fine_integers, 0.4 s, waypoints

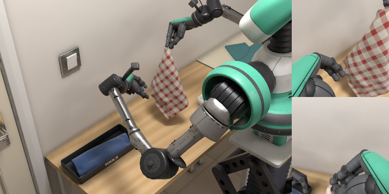R 471 3 358, -2 64 -77, 100 -3 -5, 0, tips 16 40 122, 27 48 125, 5 40 122, -10 43 56, -22 42 51. L 454 157 225, -33 -57 -75, -86 50 0, 41, tips 15 -19 124, 24 -75 125, 6 -75 125, -10 -40 66, -21 -39 60. Base. Camera -503 1033 1227, 58 -53 -62, -69 -72 -3
47096,253,35788,-18519,-17629,-6094,0,1563,4021,12223,2672,4786,12497,526,4020,12190,-1010,4261,5572,-2187,4170,5107,45450,15687,22541,12342,-21479,4664,4138,1493,-1872,12412,2373,-7548,12531,611,-7474,12539,-984,-4008,6591,-2069,-3899,5957,0,0,0

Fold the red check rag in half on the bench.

46872,758,36286,-18454,-17570,-6138,0,1756,5603,11540,2030,3682,12016,511,3603,11889,-1021,4285,5532,-2144,4141,5149,45457,15309,22670,12217,-21502,4722,4161,1503,-1839,12417,2370,-7522,12495,613,-7418,12495,-988,-4008,6593,-2122,-3926,5975,1,-4,1
